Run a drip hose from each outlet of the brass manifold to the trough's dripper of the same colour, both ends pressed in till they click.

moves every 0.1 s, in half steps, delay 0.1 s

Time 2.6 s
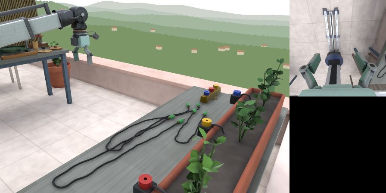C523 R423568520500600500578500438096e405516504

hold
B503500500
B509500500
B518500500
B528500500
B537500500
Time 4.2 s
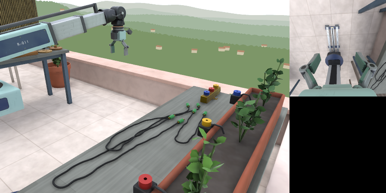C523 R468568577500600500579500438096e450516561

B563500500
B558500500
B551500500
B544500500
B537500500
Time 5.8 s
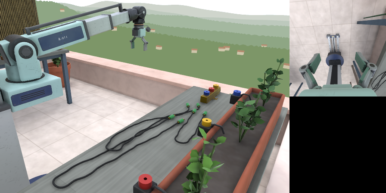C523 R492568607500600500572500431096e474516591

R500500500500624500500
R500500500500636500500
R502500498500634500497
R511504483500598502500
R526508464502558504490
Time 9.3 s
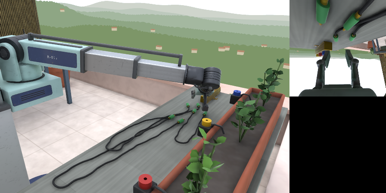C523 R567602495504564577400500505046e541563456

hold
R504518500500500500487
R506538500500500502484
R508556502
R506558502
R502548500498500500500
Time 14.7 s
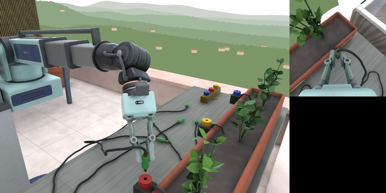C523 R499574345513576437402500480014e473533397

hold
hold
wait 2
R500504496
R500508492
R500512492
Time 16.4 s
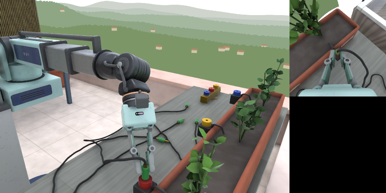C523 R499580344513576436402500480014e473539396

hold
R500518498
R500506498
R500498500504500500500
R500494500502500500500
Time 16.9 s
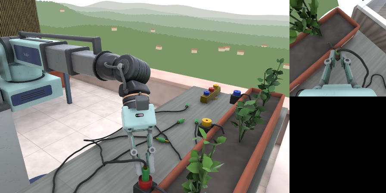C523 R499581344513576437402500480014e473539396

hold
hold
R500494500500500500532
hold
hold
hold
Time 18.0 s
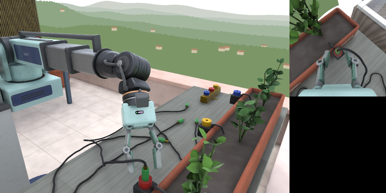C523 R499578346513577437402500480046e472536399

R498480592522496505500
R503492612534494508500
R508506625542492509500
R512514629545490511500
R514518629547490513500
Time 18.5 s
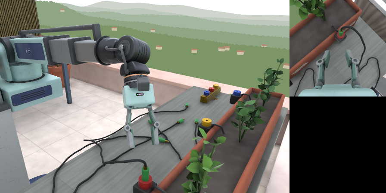C523 R499576367512587453403500476046e473529409

R514522629547490513500
R516526627547490513500
R516528627547492513500
R516530627547492515500
R516530627547492517500
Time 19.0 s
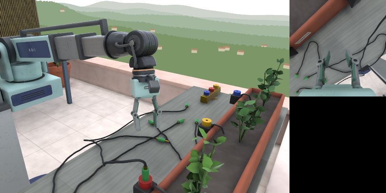C523 R502581393505599484405500470046e479528416

R516532627545490517500
R516534625545490517500
R518536627545490517500
R518538625547492517500
R518542625545492517500
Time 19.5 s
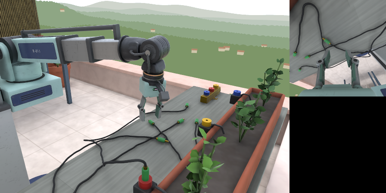C523 R505587420493599516407500463046e489535424

R516544623545492519500
R517548619543490519500
R517550611541492519500
R513548587531494514500
R508540559
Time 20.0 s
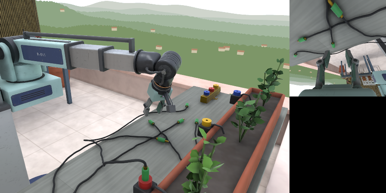C523 R509597445479588544410500457046e499548431

R504528530
R503520512504500500500
R502512504
hold
R500502500
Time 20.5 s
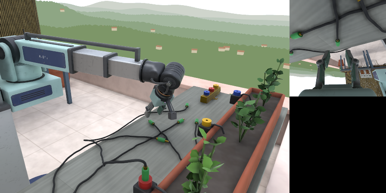C523 R510602450477584549410500456046e500553433

hold
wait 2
R496518504500500500486
R493536510500500502484
R493552510
R496556508
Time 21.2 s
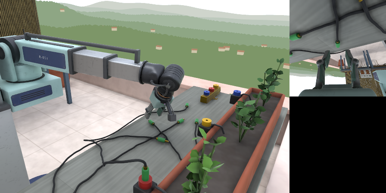C523 R509606451476584549410500456031e500557433

R498546504
R498532502
hold
R500508500
hold
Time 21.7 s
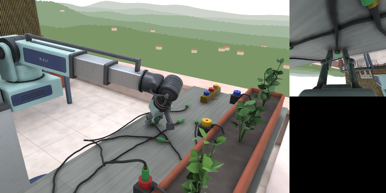C523 R509613452476584549410499456030e499563434

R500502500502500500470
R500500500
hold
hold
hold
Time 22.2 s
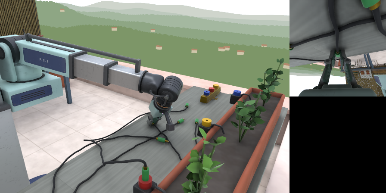C523 R509614452476584549410500456014e499563433

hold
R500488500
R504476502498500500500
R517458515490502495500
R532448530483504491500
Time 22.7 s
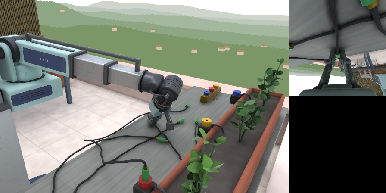C523 R509611452476584549410500456014e500560435

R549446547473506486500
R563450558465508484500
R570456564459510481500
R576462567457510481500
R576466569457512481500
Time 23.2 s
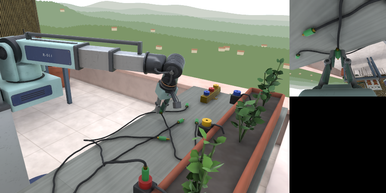C523 R520601462487595529408499461015e504546455

R578472571457510483500
R578474571455510483500
R578476571455510483500
R578478571455512483500
R580480573455510485500
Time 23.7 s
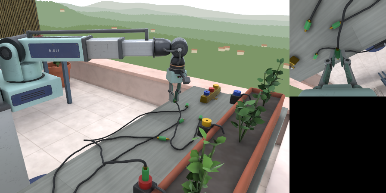C523 R537595477500600498405499469014e513539483

R580482573455510485500
R580484573455510487500
R580486573455510487500
R582488573455510487500
R582490573455510489500
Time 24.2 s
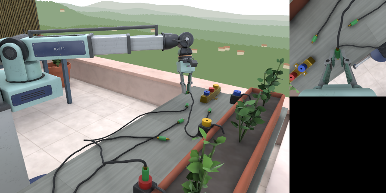C523 R553592492508593465403499476014e526540512

R582492573453510489500
R582494573453510489500
R582496573452510491500
R582498571454510491500
R578502569456510493500
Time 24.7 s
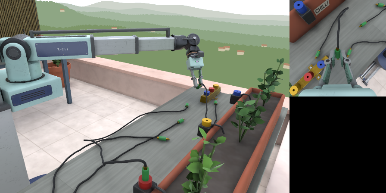C523 R571590507510576436401500484014e542548540

R565506556466508494500
R548512541478506497500
R527514522
R511514509
hold
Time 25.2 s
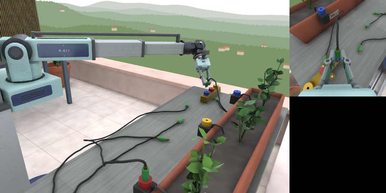C523 R582592517509562422401500489014e553556554

R500506500
hold
hold
hold
hold
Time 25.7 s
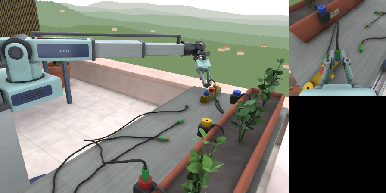C523 R582593517509562422401500489014e553557554

hold
hold
R500500502484500499500
R500498502468500498500
R502500504454498497500
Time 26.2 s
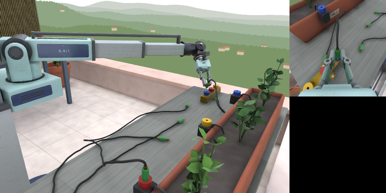C523 R582593517509559420401500489014e553559556

R502502506450498495500
R500504506450500495500
R500506506452500495500
R500506504458500495500
R500506502468500496500
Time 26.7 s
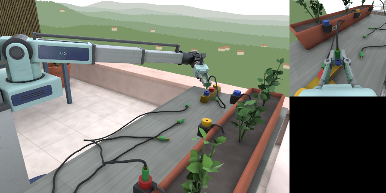C523 R582594518511528405401499489014e553576564

R500504500480500497500
R500502500
hold
hold
hold
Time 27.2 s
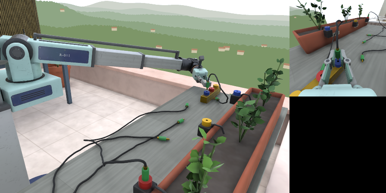C523 R582594518511516402401499489014e553581565

hold
hold
hold
hold
hold
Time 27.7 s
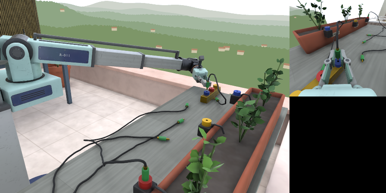C523 R582594518511516402401499489014e553581565

hold
hold
hold
hold
hold
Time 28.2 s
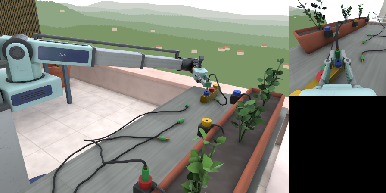C523 R582594518511516402401499489014e553581565

R500488500
R500476498502502500500
R495464490514506501500
R489464479528510504500
R482474469538514504500
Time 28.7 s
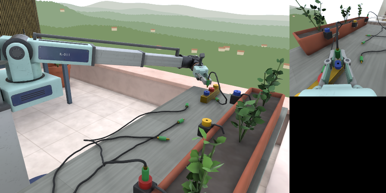C523 R581590517508523403400499491014e553573563

R480484463544518505500
R478496461546518503500
R479500459546518501500
R477504458546518499500
R477506456546518499500
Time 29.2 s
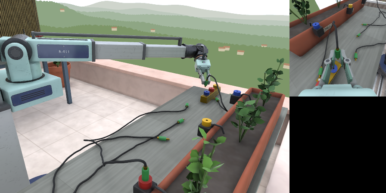C523 R577588509496553415400499503014e555557550

R479508459546518497500
R479508459546518497500
R479512459546520495500
R479512459547520493500
R477514458547520491500
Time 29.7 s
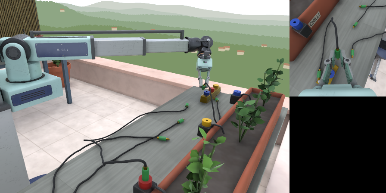C523 R572590500488578439401498516014e554546530

R477516458547518491500
R477518458545518489500
R479518459545518487500
R478518461545518487500
R478520461543520485500
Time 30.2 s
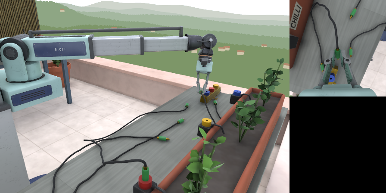C523 R567594491489594469404499529014e549541507

R478522461543520485500
R478524461543520483500
R478528463543518481500
R480530465541518481500
R484534473535516482500
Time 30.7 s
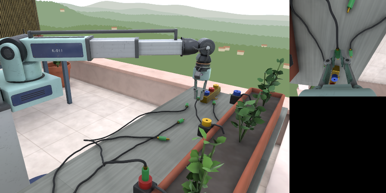C523 R563599483500600501409499542014e538543484

R487536479529514484500
R493532488519510489500
R496524494
R500514498
hold
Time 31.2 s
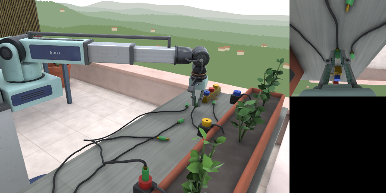C523 R561605480507599514412500548014e532549475

hold
hold
R500520500
R500536500
R500544500
R500538500
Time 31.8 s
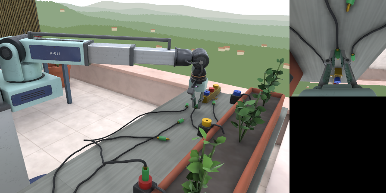C523 R562609480507599514412500548014e532553475

R498526500
R500514500500500500515
hold
hold
hold
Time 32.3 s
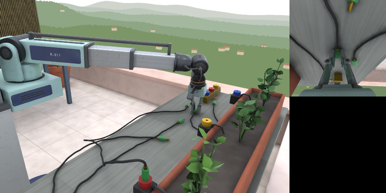C523 R561613480507599514412500548024e532556475

hold
hold
hold
R500490500
R500476500502498498506
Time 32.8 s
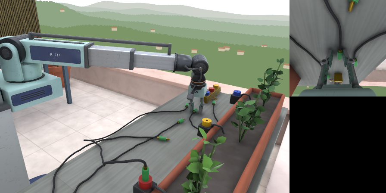C523 R561613480507599514412500548029e532555475

R508456504510496495500
R517442511519494489511
R533440524529492486500
R548446535537490482504
R559458544541488481500
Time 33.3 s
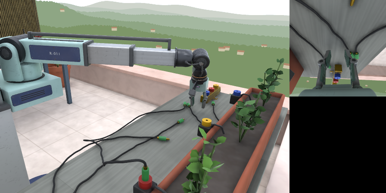C523 R565604483512596525410500544043e533548471

R567466548543488481500
R569476550543488481500
R571484552545488481500
R571492552545488481500
R569502550543488483500
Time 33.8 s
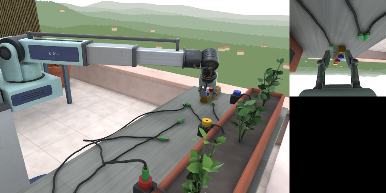C523 R579598493521581555407500536044e543552465

R558516542537490486500
R542524531529492490500
R525524518518496493500
R511520509
R504512502
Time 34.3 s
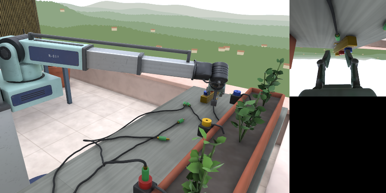C523 R589601500523565572405500531044e551562463

hold
hold
hold
hold
R498520502500496502488
R496538504500494502486
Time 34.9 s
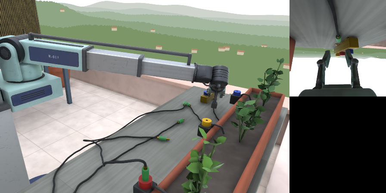C523 R589602501524564573405500531044e551564463

R496554506500490502500
R498556504500490500500
R498546502
R498534500
hold
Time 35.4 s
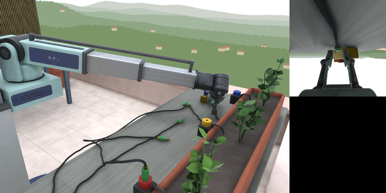C523 R588612501519564574403500525030e553573463

R500506500
hold
R500502500500500500470
hold
hold
hold
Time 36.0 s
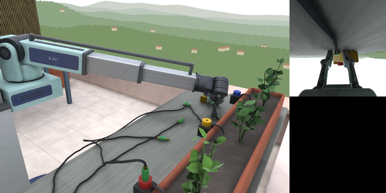C523 R588614501519564574403500525022e553574463

hold
hold
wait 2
R502490500
R502476500498498502500
R498460494486496503500
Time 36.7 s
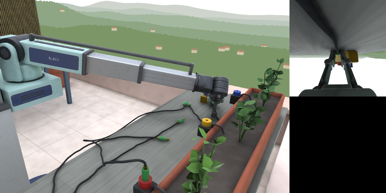C523 R588613501519564574403500525014e553572463

R497450488474492506500
R497448482463490508500
R501448478457488509500
R503450476453486509500
R505450476453486509500
